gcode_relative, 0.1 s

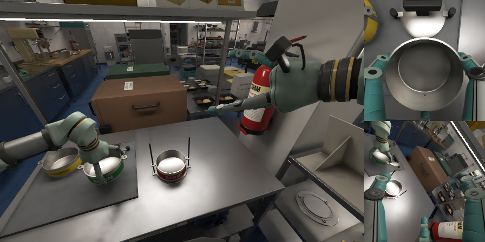R 398 -200 451, 82 44 -36, 55 -79 27, 142, tips 0 -82 147, 71 41 147, -71 41 147. L 555 224 100, 24 3 -97, 59 -80 12, 136, tips 0 77 147, 65 -37 147, -67 -36 147. Base. Camera 113 -18 570, 82 -16 -55, -19 -98 0

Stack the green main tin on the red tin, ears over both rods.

T2 G91 G1 X-0.3 Y-4.3 Z22.5 A0.0 B0.0 C-0.2 S120.5
